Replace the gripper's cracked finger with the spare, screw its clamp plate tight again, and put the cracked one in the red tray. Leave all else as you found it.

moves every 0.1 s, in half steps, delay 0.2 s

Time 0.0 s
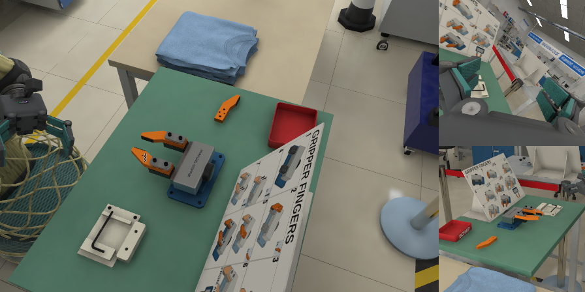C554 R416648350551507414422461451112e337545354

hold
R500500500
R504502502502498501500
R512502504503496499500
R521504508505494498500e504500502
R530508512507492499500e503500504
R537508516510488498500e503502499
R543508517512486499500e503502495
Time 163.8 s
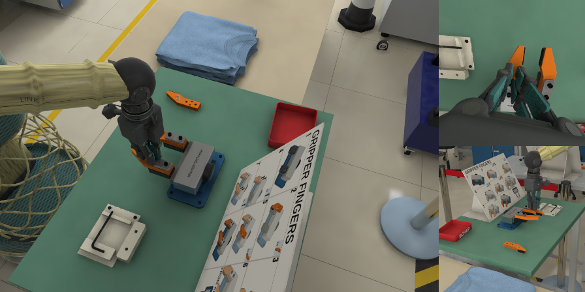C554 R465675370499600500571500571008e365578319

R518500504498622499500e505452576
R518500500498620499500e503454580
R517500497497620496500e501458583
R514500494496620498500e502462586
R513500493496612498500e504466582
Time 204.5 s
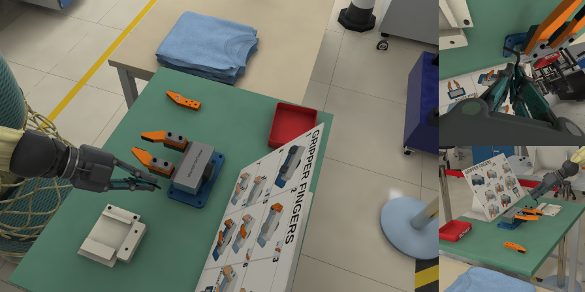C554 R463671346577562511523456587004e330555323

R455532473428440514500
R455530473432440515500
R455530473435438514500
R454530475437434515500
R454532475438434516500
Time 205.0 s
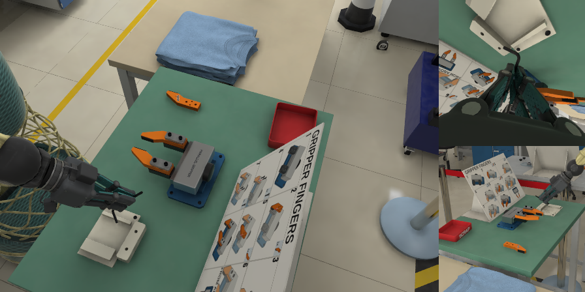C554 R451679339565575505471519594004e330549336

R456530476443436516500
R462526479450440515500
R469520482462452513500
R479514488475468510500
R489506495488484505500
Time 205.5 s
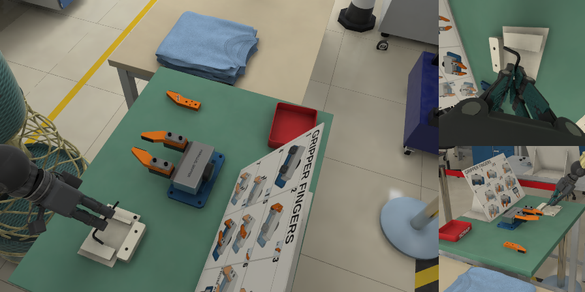C554 R439687332554584498424549543004e330547339

hold
hold
R500500500500500500500
hold
R502506501
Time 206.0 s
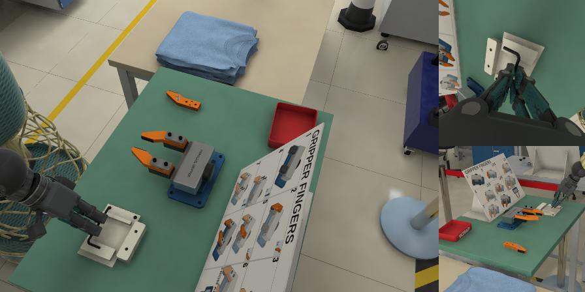C554 R437688331551586497419550531004e330547339

R502510501
R502514501
R499514502
R499516502497500501500
R500514500
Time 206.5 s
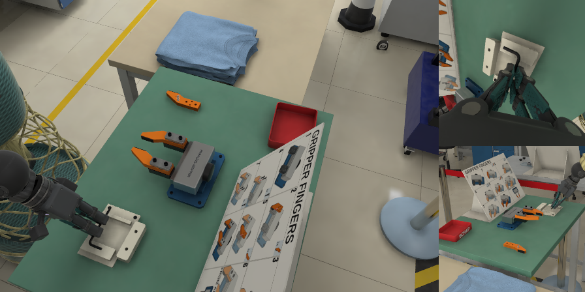C554 R438691331551586497419550531004e333548339

R502510501
R500506500
hold
hold
R499500502
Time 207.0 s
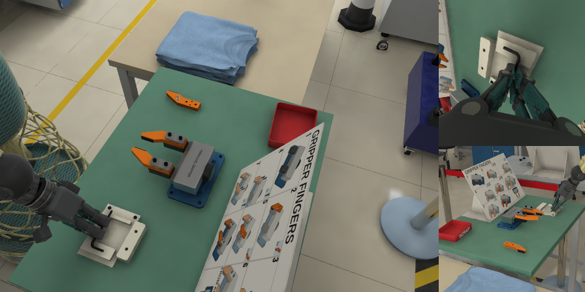C554 R438693331551586496418550530004e336548342

hold
hold
hold
R500500500500500500510
R500500500500500500507
hold
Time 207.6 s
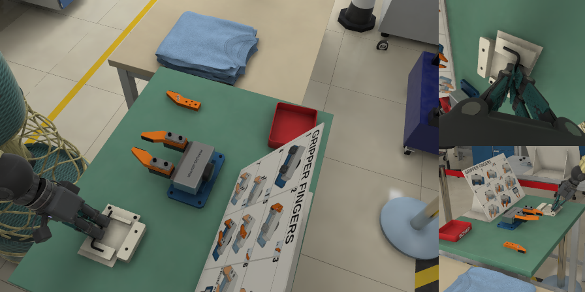C554 R438693331551586496419550530007e336548342

hold
hold
hold
R500484500
R500470500
R499474502
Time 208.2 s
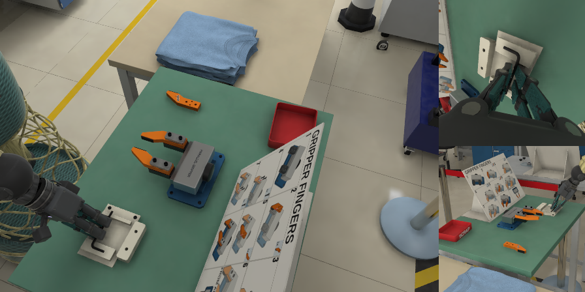C554 R438692331551586496418549530012e335548341

Re487500482
R502500501
hold
Re492506480
hold
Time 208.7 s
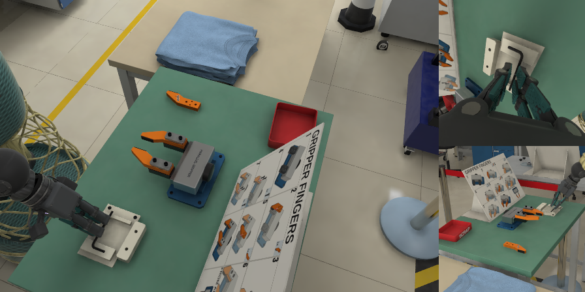C554 R437689331551586496418549530013e331548338

Re491508478
hold
Re489510472
hold
Re487512464
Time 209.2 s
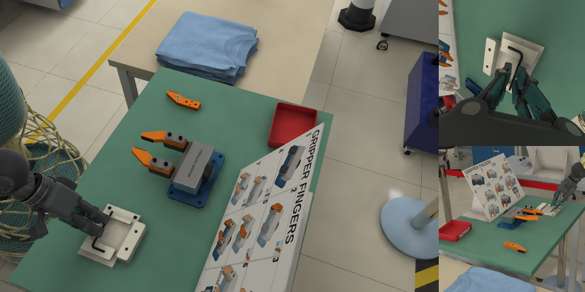C554 R437689332551586496418549530013e329550333

Re484518456
Re483520454
Re484522452
Re482526446
Re481530444
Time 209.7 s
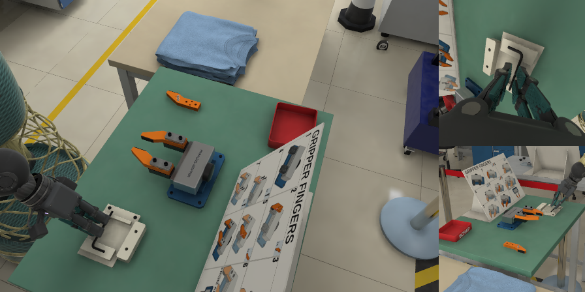C554 R437689331551586496418549530013e325554322

Re481536439
Re480540437
Re478544436
Re480548437
Re482552437
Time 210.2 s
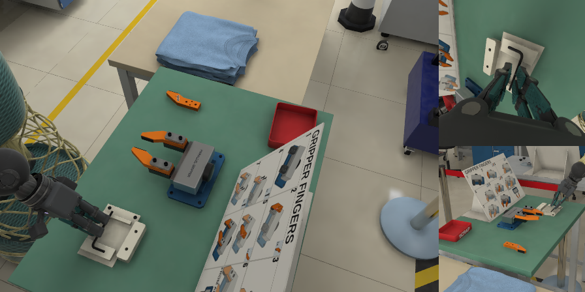C554 R437689332551586496418550530013e320564305

Re484554438
Re486556439
Re486558442
Re486562446
Re489562450
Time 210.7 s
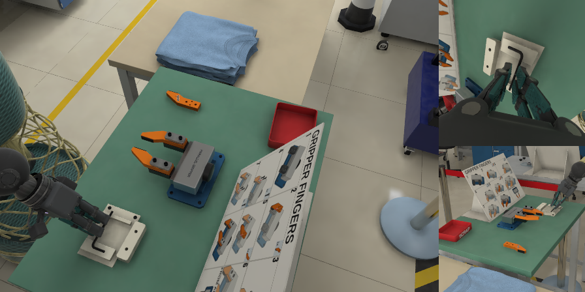C554 R437689331551586496418550530013e315579289

R502500501503500499529e490562453
R502478505500498500500e487538469
R499446511498496499500e480502495
R498436535492490498500e491472518
R499456564485482499500e517458533
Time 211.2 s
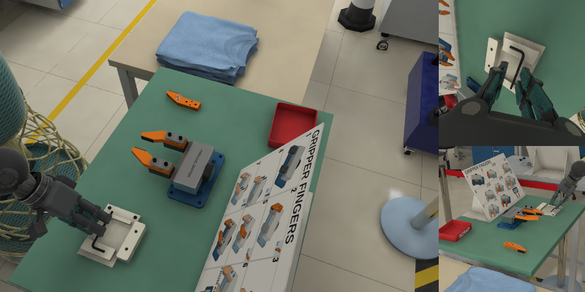C554 R438684332551586497418550529042e311589280

R503484589479474498500e543452548
R500500603475470496500e558446558
R498504611472468497500e567446567
R498504613471466499500e573448574
R499506614473466500500e573450581
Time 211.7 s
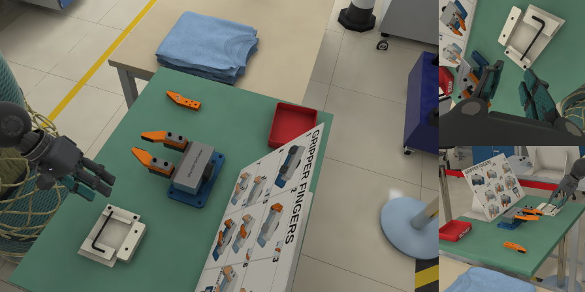C554 R437678355554584492416554499042e323576294

R498506611474468498500e571452587
R504506609471468499500e574456595
R514506606471468499500e573462601
R529506599473470500500e574470602
R543506593472470502500e574480602
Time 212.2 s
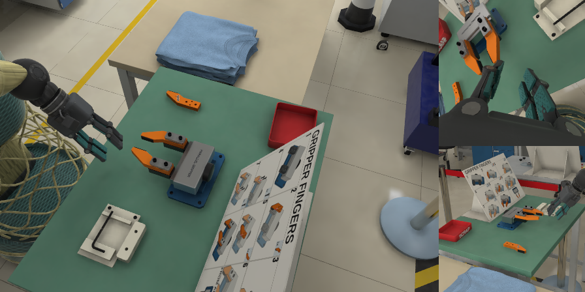C554 R439680384558580486423549460042e343563319

R558504585470470501500e573488601
R573506579470470501500e572496598
R579506575472470502500e567502594
R580506573472470502500e563508594
R582504574470472501500e559514592
